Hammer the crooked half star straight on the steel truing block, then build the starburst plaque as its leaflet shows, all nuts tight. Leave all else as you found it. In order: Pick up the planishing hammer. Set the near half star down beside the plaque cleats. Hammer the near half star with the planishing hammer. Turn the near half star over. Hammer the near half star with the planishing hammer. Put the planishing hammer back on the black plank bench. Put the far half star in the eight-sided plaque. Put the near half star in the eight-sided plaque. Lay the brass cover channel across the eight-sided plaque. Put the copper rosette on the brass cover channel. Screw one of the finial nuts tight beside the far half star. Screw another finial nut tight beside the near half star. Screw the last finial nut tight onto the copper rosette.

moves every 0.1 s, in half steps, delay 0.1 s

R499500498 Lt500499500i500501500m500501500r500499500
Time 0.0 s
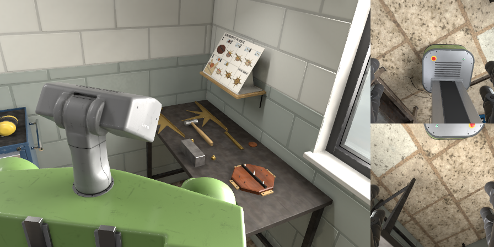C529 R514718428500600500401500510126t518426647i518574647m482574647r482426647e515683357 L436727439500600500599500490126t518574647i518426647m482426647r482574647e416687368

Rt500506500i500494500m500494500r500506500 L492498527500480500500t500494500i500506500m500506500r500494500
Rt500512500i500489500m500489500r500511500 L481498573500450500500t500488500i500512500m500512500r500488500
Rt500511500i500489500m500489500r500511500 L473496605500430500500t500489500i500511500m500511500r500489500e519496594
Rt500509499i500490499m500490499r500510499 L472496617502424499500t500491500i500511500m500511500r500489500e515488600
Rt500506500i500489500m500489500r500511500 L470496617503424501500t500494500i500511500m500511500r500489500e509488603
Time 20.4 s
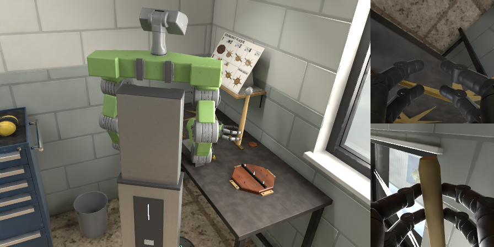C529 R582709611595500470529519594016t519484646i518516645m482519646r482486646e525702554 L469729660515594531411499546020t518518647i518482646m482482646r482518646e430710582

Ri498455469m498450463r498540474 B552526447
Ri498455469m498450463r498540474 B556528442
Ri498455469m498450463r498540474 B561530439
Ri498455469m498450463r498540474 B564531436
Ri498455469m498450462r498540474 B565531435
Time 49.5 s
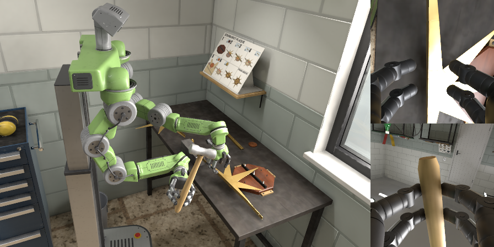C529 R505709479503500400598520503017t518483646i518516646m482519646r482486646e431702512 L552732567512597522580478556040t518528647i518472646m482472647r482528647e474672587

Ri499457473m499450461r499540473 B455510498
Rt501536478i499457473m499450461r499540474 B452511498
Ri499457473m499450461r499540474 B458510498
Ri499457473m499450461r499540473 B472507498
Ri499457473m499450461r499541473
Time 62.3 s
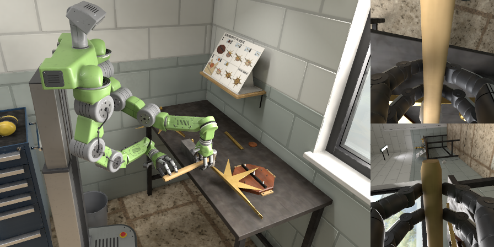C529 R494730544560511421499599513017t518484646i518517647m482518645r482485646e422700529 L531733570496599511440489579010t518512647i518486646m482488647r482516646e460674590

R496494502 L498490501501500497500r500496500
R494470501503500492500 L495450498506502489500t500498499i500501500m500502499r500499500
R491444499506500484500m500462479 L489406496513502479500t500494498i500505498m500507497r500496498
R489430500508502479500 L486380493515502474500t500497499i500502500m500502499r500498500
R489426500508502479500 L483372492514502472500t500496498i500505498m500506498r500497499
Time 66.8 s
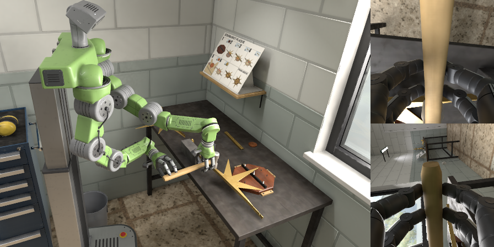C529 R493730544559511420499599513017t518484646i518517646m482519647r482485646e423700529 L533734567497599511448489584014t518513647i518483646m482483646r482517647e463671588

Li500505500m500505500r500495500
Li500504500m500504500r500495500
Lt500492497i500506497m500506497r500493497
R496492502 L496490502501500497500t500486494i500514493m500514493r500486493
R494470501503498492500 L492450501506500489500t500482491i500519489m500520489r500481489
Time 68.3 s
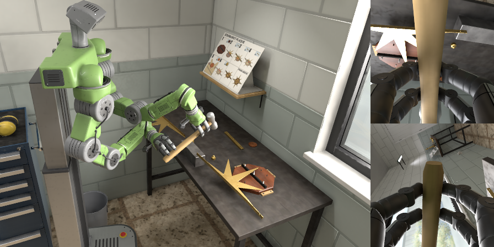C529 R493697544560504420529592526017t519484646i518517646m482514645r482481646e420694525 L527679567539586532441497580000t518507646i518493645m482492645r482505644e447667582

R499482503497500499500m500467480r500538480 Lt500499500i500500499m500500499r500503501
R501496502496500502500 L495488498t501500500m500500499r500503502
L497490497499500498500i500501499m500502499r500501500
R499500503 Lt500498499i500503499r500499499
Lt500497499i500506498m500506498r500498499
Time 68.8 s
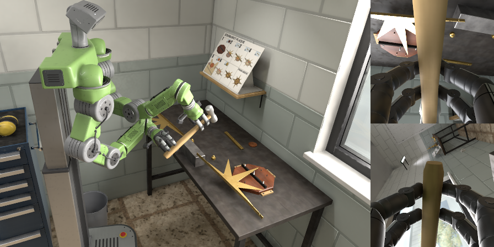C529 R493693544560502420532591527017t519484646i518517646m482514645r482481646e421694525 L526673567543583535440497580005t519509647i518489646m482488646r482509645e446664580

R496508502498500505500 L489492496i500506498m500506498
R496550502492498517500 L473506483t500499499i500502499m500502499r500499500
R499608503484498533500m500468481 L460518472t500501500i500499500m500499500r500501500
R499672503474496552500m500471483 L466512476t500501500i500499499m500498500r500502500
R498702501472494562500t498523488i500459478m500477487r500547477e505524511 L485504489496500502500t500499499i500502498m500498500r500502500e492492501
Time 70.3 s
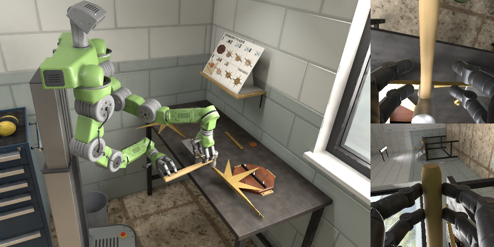C529 R493731544560512421498599513017t518484646i518517646m482518646r482485646e422700528 L530719569496599511440488579048t519532647i518468647m482468647r482532647e461667588

hold
hold
L501520502500502500500t500495500i500505500m500505500r500495500
L503538501
L503548501499502503500t500495500i500505500m500505500r500495500
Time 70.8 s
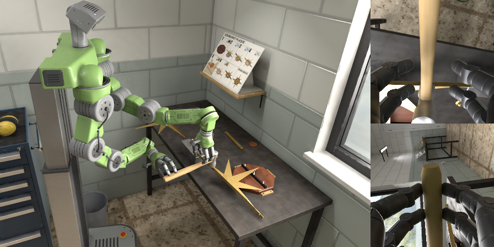C529 R493731544560512420498599513017t518484646i518517646m482518646r482485646e422700529 L530721569496599511441489580044t519530647i518470647m482470647r482529647e461669589

L503546501498502501500t500495500i500505500m500505500r500495500
L503546503t500495500i500505500m500505500r500495500
L503542501499502498500t500495500i500505500m500505500r500495500
L500526500t500495500i500505500m500505500r500495500
L498510501t500495500i500505500m500505500r500495500
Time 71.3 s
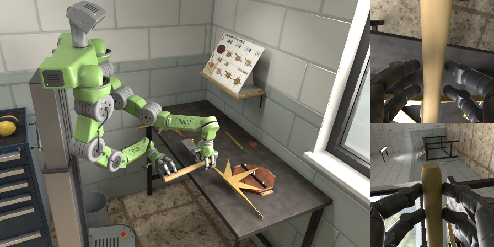C529 R493731544560512421498599513017t518484646i518517646m482518646r482485646e422700528 L532734569495599511442488581028t519522647i518478647m482478647r482522647e462672589

Lt500495500i500505500m500505500r500495500
Lt500495500i500505500m500505500r500495500
Lt500495500i500505500m500505500r500495500
Lt500495500i500505500m500505500r500495500
Lt500496500i500505500m500505500r500495500
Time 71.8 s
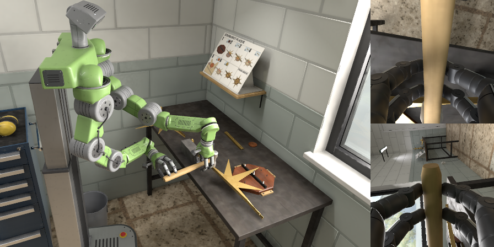C529 R493731544560511420498599513017t518484646i518517646m482518646r482485646e422700529 L532734569495599511442489581013t519513647i518485647m482485647r482515647e462672589

Lt500497498i500505498m500505498r500495498
Lt500490496i500514494m500513494r500486494
Lt500485492i500521489m500521489r500479489
Lt500485493i500519490m500519490r500481490
Lt500490495i500512494m500513493r500487493
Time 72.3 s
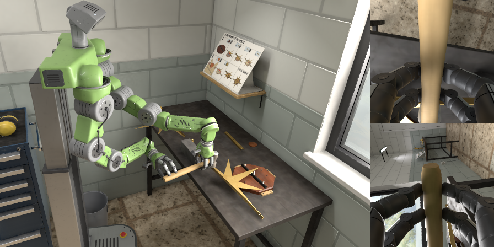C529 R493731544559511420498599513017t518484646i518517646m482518646r482485646e422700528 L532734569495599511442489581000t519507645i518496643m482494643r482505644e462672589

Lt500491496i500509496m500511495r500489495
Lt500503501i500495503m500496502r500503502
R496496502504500494500 Lt500498500i500502500m500503500r500497500
Lt500493497i500509496m500510496r500490496
Rm500462479 Lt500490495i500512494m500513494r500487493
Lt500489495i500512494m500513494r500486493
R498500501497500503500t500523489i500468483m500467483r500529485 Lt500491496i500510496m500511495r500489495
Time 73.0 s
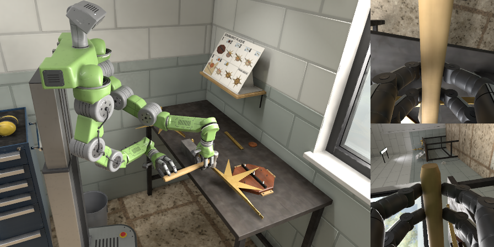C529 R493730544559512420500599514017t518483646i518517646m482518646r482485646e422700529 L532734569496599511442489581000t519508645i518496644m482494644r482505645e462672589

R496500502496498506500t500510496i500486495m500485495r500513495 Lt500493497i500507497m500509496r500492496
R496500502496498506500t500499500i500499500m500500501r500501500 Lt500495498i500505498m500506497r500494497
R496500502497498503500i500501500m500501500r500500499 Lt500497499i500503499m500504499r500496499
Rt500498500m500502500r500500499 Lt500498499i500502499m500502499r500497499
R501498502498500501500t500498500i500500499m500502499r500499499 Lt500498500i500501500m500501500r500498500
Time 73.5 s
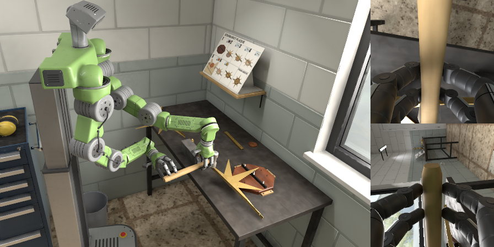C529 R493731544559512420496599512021t518482647i518519647m482520647r482482647e422699529 L532734569496599511442489581000t519508646i518495644m482494645r482506645e462672589

R505498502496504502500t500495500i500502499m500504499r500496500 Lt500499500i500500501r500499500
R508500503497504503500t500491500i500508499m500508500r500489500 Li500499501m500500501
R508500503499504503500i500508499r500491500 Lr500499500
Ri500507500m500504500r500494500 Lt500499500r500500501
R500498500500502500500m500501500
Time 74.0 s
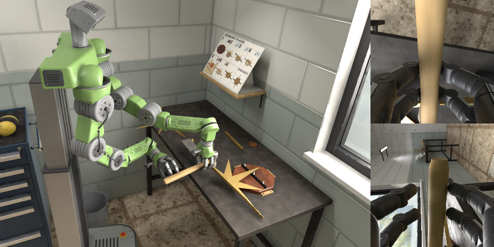C529 R495731544557511419494599510039t518473647i518528646m482527646r482474646e424699531 L532734569496599511442489581000t519508646i518492646m482492646r482507646e462672589

Lm500500499
Ri500499500 Lt499500500r500500499
Ri500497500m500499500 Li500502499
Lm500500501
R496498502i500496500 L498494501t501500500
R494498502 L496492502i500502499
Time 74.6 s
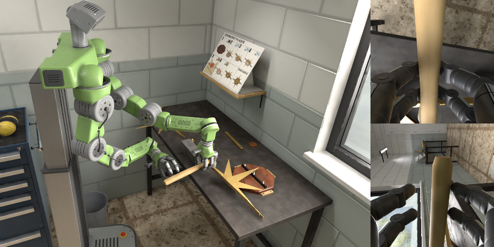C529 R495731544557512418494599510042t518472647i518530647m482528647r482472646e424699531 L532734569496599511442489581002t518509647i518491647m482492646r482507646e462672589

Ri500497500
Ri500497500 Li500502499
hold
R498498501
Rt500504500i500499500m500496500r500504500
Rt500505500i500500499m500495500 Lm500500499
Rt500505500i500500499m500495500r500504500
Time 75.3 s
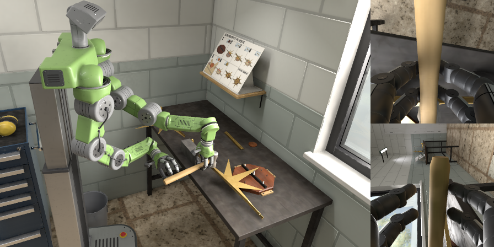C529 R495731544557512418494599510037t518474647i518528647m482526647r482474646e424699532 L532734569496599511442489581003t519509647i518490647m482491647r482507646e462672589

Rt500505500i500501500m500499500r500504500
Rt500505500m500501500r500504500
Rt500505500r500504501
Rt500505500r500504500
Rt500505500m500499500r500505500
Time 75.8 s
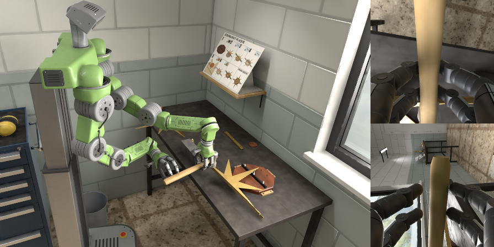C529 R495731544557512418494599510031t518482647i518529647m482526647r482479646e424699532 L532734569495599511442489581003t519509647i518490647m482491646r482507646e462672589

Rt500505500r500505500
Rt500505500r500505500
Rt500505500r500505500
Rt500505500r500505500
Rt500505500r500505500
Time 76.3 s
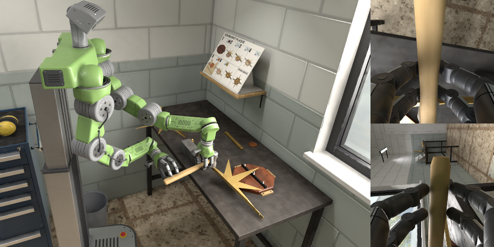C529 R495731544557512418494599510023t518490647i518529647m482527647r482487647e424699532 L532734569495599511442489581003t519509647i518490647m482491646r482507646e462672589

Rt501500500r500505500
Rt500499500r500506500
Rt500509496i500487497m500486496r500511495
Rt500519491i500473491m500472490r500525486
Rt500526484i500461482m500460480r500535475
Ri500461482m500460480r500535475
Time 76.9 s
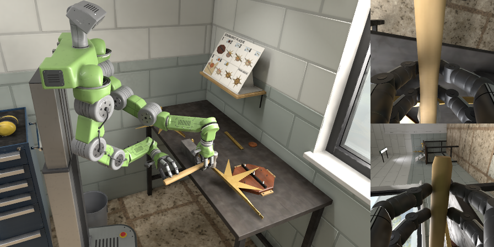C529 R495731544557512418494599510018t518494646i518529646m482526647r482491647e424699532 L532734569496599511442488581004t519509647i518490647m482491646r482507646e462672589

Rr500534477
hold
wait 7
R496504502501498497500t500515492i500475492m500474491r500522488
R496508502504498494500t500503499i500495499m500495499r500504498
R496510502507498491500t500499500i500501500m500501500r500499500
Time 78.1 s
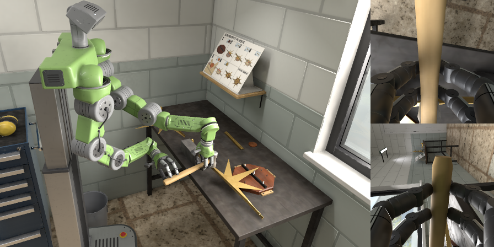C529 R495732544557512419495599511018t519494646i518528646m482526647r482492646e424699531 L532734569496599511442489581004t519509647i518489647m482491646r482507646e462672589

R496510502507498491500t500499500i500501500m500501500r500499500
R502506499t500499500i500501500m500501500r500499500
R508502494t500498500i500502500m500501500r500498500
R510500493t500489500i500507500m500506500r500489500
R508500494t500482500i500510500m500510499r500485500
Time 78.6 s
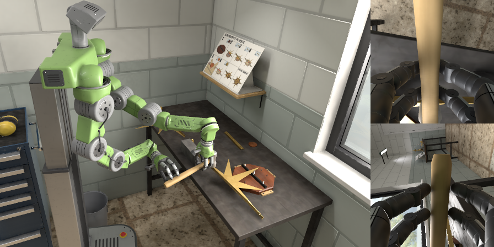C529 R496734544558512420500599514023t519491646i518531646m482529647r482489646e424701531 L532734569496599511442489581006t519510647i518488648m482491646r482507646e462672589

Rt500486500i500507500m500507499
Ri500502500m500501500
Ri500498500m500497500r500497500
Ri500496500m500496500
Rt500502500i500498500m500498500r500502500
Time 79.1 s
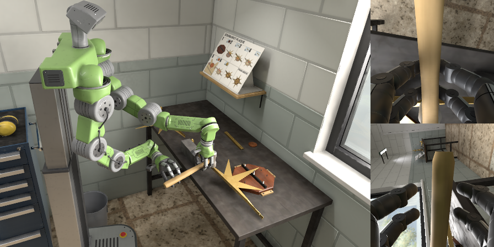C529 R497734543558512420500599514047t519474646i518538646m482535646r482475647e424701531 L532734569496599511442489581007t519511647i518488648m482491646r482507646e462672589

Rt500504500i500495500m500495500r500505500
R497498499t500504500i500495500
Rt500504500i500495500m500495500r500505500
Rt500504500i500495500m500495500r500505500
Rt500504500i500495500m500495500r500505500
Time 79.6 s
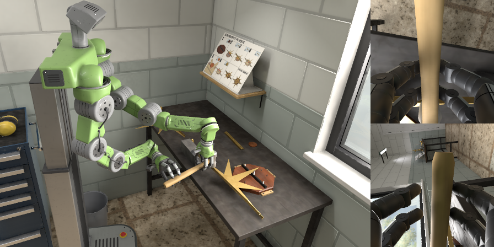C529 R497734543558512420500599514036t519480646i518532646m482529646r482480647e424701530 L532734569496599511442489581007t519511647i518488648m482491646r482507646e462672589

Rt500504500i500495500m500495500r500505500
Rt500504500i500495500m500501500r500505500
Rt500504500i500495500r500505500
Rt500504500i500500501m500502500r500505500
Rt500504500i500501500r500505500
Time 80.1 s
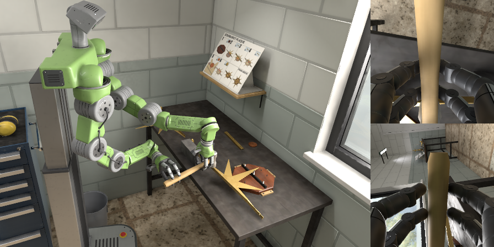C529 R497734543558512420500599514024t519486646i518526647m482527647r482486647e424701530 L532734569496599511442489581007t519510647i518488648m482491646r482507646e462672589

Rt500504500r500500499
Rt500504500r500499499
Rt500504500
Rt500503499i500493499m500495499r500505499
Rt500512494i500477493m500479494r500520492
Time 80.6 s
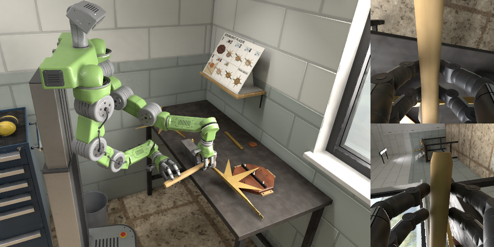C529 R497734543558512420500599514021t519491647i518529647m482528647r482488646e424701530 L532734569496599511442489581007t519510647i518488648m482491646r482507646e462672589

Rt500521488i500464485m500466486r500531482
Rt500524485i500460481m500463483r500534478
hold
Rm500464483
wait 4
R493466503503500492500 L491448499505502491500
R489434505505500487500 L486398497509502481500
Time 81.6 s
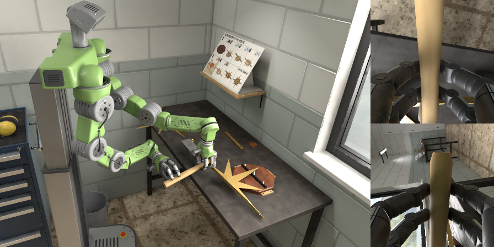C529 R497734543558512420500599514017t519493645i518526646m482525646r482491645e424701530 L532734569496599511442489581007t519510647i518488648m482491646r482507646e462672589

R487416506506500482500 L482370494509502476500
R485416504506502482500 L478372494512502477500
R487416506506502482500 L480364493512502477500
R492418508504500483500 L482364493512502477500
R495420509503500486500 L484368494512502477500
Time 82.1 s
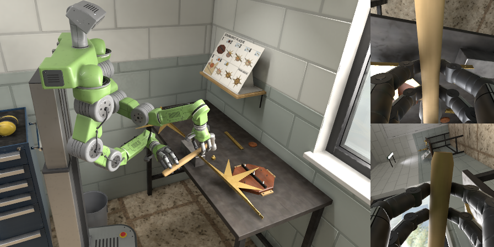C529 R495715544560508420514597520017t519493645i518526646m482524646r482490645e422697527 L529706569515597520442492581009t519512648i518487648m482489647r482508646e453671587

R495420509503502486500e501494502 L482374493512502477500e473442488
R495418509503502486500t499522487i500461482m500468484r500536477e502502506 L479372492512502477500e471438488
R493422509501502487500e502506506 L477380492510502478500e475444487
R494450507499500494500 L482420494507502486500e485466491
Re502502504 L489462496e494482496
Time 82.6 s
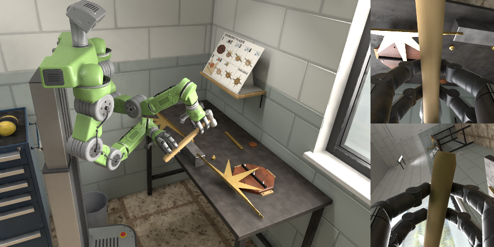C529 R494695545560504420527593525017t519493645i518526646m482521646r482488646e422696527 L526678568533590528442496582010t519513648i518486648m482489647r482509646e446659583

Le500492500
R499502503495500504500
hold
hold
R497554503489498520500 L477508488t500497499i500505499m500502500r500499500
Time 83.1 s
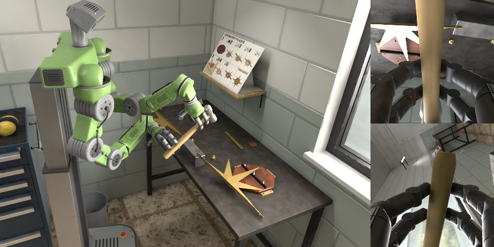C529 R494691546559503420531592526017t520493645i518526646m482521646r482488646e422696528 L525672568537588530443496582011t519513648i518486648m482489647r482510647e446657583

R500614504483496536500 L462518477t500499500i500502500m500501500e473510498
R502678504473494555500m501474488r501541475e500514500 L467512479t500500499i500501499m500500499r500501500e478502499
R501702502470494563500t498520487i501459481m501481491r501547472e503508507 L485502491498500501500t500498499i500504498m500501499r500499499e494492501
R499640498480496545500t498520488i501458481m501484494 L509546505493498514500t500501499i500501498m500501498r500498498e515500509
R502546499497500514500t499523487i501463482m501466485r501535477e504506505 L526602515487496530500t500507499i500495498m500493499r500506499e538518517
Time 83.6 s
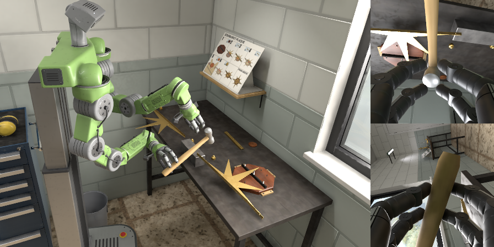C529 R494723546560509420502599512017t519492646i518525646m482524645r482491645e423699529 L520674564537588530443496582013t519514648i518485649m482487647r482512647e442658583

R501500502503500503500t500522487i500461482m500461482r500531480e499498498 L536638517480494539500t500511499i500490499m500488500r500512500e558530519
L538656518477492543500t500514499i500486499m500484500r500516500
Ri500460481m500462482r500532479 L535650520478494540500t500512499i500487499m500486500r500515500
L529626518480494535500
L514574512486496519500i500496500m500496500
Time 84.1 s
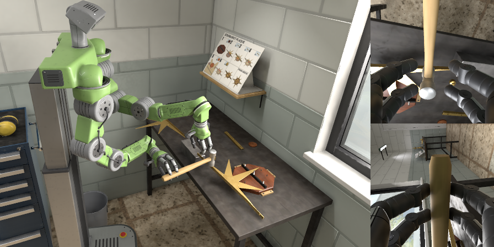C529 R495729546559512420496599512017t519493645i518526646m482526646r482493644e423700530 L527705567508598519440490580038t519527647i518474647m482474647r482525647e456664587

L502528506493500505500
hold
hold
R498498501
hold
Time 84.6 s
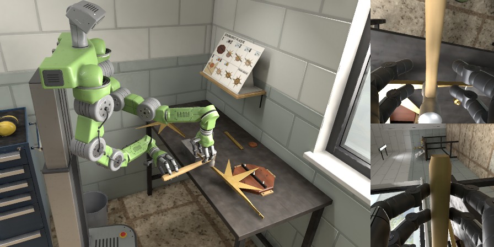C529 R495729546559512421496599512017t519493645i518526646m482526646r482493644e423700530 L530718569496599512440488579049t519532646i518468647m482468647r482532647e461666589

L500500500
L500502500
hold
hold
hold
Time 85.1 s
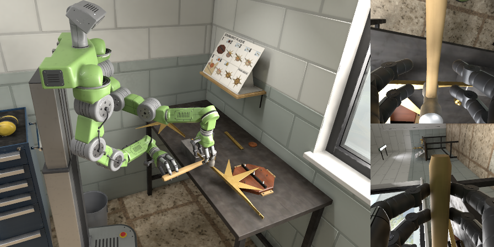C529 R495729546559512420496599512017t519493645i518526646m482526646r482493644e423700530 L530719569496599511440488579049t519532646i518468647m482468647r482532647e461666589

hold
Rt499525484i501455476m501457478r500537472 L498460501t500496500i500505500m500505500r500495500
R498496501500500500500t499528481i501451471m501453473r500541467 L498420501t500490500i500511500m500510500r500489500
R498478501504500494500t499529480i501450470m501452472r500542466 L498398501t500489500i500511500m500511500r500489500
R498460501508500488500 L494408502t500492499i500513497m500513497r500487497
R496452502509502485500t500530480m501451471e498498494 L496440502t499500500i500502500m500501500r500498500e506448499
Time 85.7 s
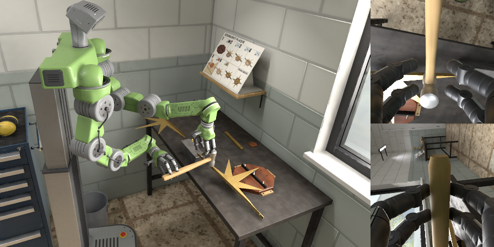C529 R495728546559512420496599513017t518493645i518526646m482526646r482493644e423699530 L531709569496599511440489580035t519525646i518475647m482475647r482525647e462659588

R496448502510502483500i501452471r500538468 Lt500497500i500505499m500504499r500495499
R497448503511502480500t502531479m500447470r500536470 Lt500485495i500520492m500519492r500480492
R499446498513504479500i500453472r500533472 L494498502501504502500t500500501i500499501m500499501r500501501
R508454473512504482500e495492483 L491498504500530504500t500504502e503498501
R517468443507506486500 L483502507501560506500r500512504
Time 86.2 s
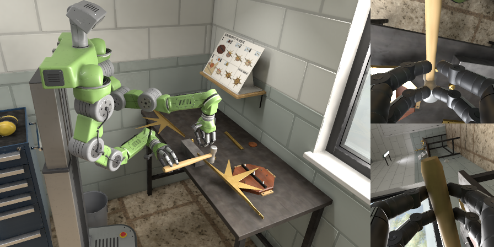C529 R495715546559512420508598520017t515491645i518524646m482533647r482499642e422698528 L530699569495599511441488580005t519513644i518492642m482491642r482508642e462652588

R521476426504508489500 L478514514499574507500
R522476423505508491500 L472528521499574509500
R522476425506508489500t504532479r500532473 L463554535501566508500
R523476427506506489500e492506486 L456576549501562508500e452546529
R523476427504506489500 L453588559501564508500e448550535
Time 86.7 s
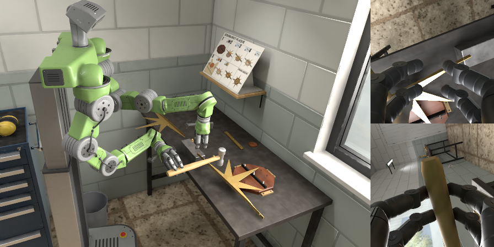C529 R501709527554512417512597521017t515491645i518524646m482533647r482499642e419698520 L525705573496599514497486599023t519520647i518481647m482480647r482520646e456657591

R524474429504506489500 L459588561499568509500
R523476427506506489500 L461590562500572511500
R523476427506506489500r499532474 L467580555500570511500
R523476427504508489500 L480548535501546506500
R525476426505508491500 L490516513501518502500
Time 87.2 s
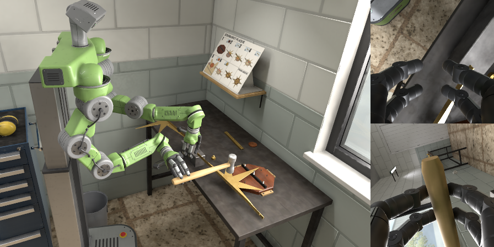C529 R508704509550511414515596521017t516491645i518524646m482532647r482499642e415699516 L516726587497599515551488585023t519520647i518481647m482480647r482520646e443670600

R525474426507506491500 L497500503
R522476430506506489500
R512482456
Ri499453472m499445469r499532475
hold
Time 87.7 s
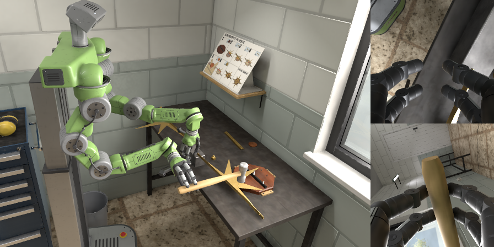C529 R514700489544512411517596521017t516491645i518524646m482532647r482499643e415699516 L515731590497599516563489577023t519520647i518481647m482480647r482520646e441671601

hold
R497494503503500488500
R496496502505500487500i499453472m499445469r499532475
R496496502505500487500i499454472m499445469r499531476 L494496502
R496494502506500489500i499453472m499445469r499531476
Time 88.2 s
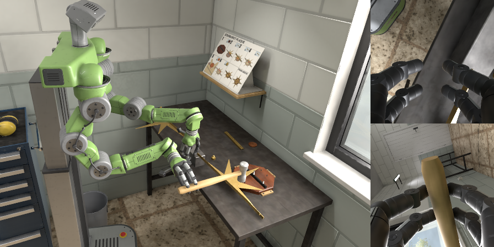C529 R514699490545511411519596522017t516491645i518524646m482532647r482499643e415699516 L515731590497599516562489577023t519520647i518481647m482480647r482520646e442671601

R497494503i499453472m499445469r499531476
Ri499454472m499445469r499531476
Ri499453472m499445469r499531476
R496494502504500489500i498453472m499445469r498531476
Ri498453472m498445469r498531476 B506499495
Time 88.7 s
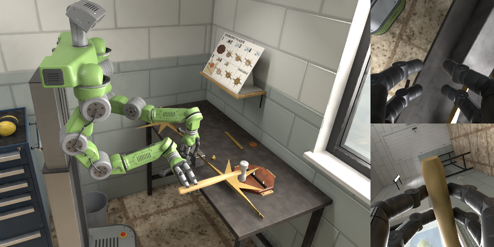C529 R514699490545512411520595523017t516491645i518524646m482532647r482499643e415699516 L514730590497599516562489577023t519520647i518481647m482480647r482520646e441671601

Ri498454472m498445469r498531476 B516498487
Ri498453471m498445468r498531476 L500500500 B528497478
Rt504532479i498453472m498445469r498531477 B538496470
Ri498453472m498445469r498531477 B546494464
R507500501i498453472m498445469r498531477 B551493460
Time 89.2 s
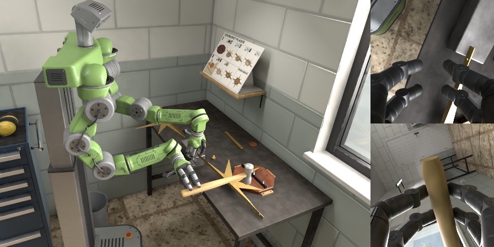C529 R519699483540511409523595522017t517491645i518524646m482532647r482499643e423699515 L525730584499599516567489574023t519520647i518481647m482480647r482520646e454671599

Ri498453471m498445468r498531476 B552493458
Ri498453471m498445468r498531476 B552493458
Ri498453471m498445468r498531476 B548493461
Ri498453471m498445468r498531476 B542494466
Ri498453471m498445468r498531476 B534496472
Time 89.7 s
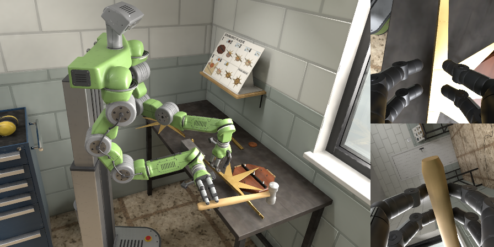C529 R535699465526511404525595518017t518491646i518524646m482532647r482498643e442699511 L555731564500599516577489563023t519520647i518481647m482480647r482520646e485671589

Ri498453471m498445468r498531476 B524497481
Ri498453472m498445468r498531477 B511499491
Ri498453472m498445468r498531477
Ri498453472m498445468r498531477
Ri498454472m498445468r498531477
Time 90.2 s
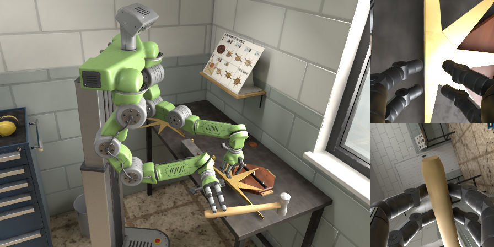C529 R539700457520512403526595517017t518491646i518524646m482532647r482499643e449699509 L566731554501599516581489558023t519520647i518481647m482480647r482520646e497671584

Ri498453472m498445468r498531477
Ri498453472m498445468r498531477
Ri498453471m498445468r498531477
Ri498453472m498445468r498531477
Ri498454472m498445468r498530477
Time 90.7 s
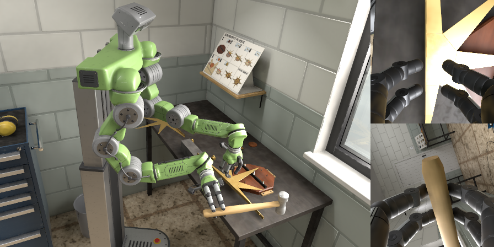C529 R539699457520511403526595517017t518491646i518524646m482532647r482498643e450699509 L565730555501599516580489558023t519520647i518481647m482480647r482520646e497671584

Ri498454472m498445468r498530478
Ri498453472m498445468r498530478
Ri498453472m498445468r498530478 L496508502
Ri498453472m498445468r498530478 L494542502499500503500
Ri498454472m498445468r498530478 L492568501497500503500
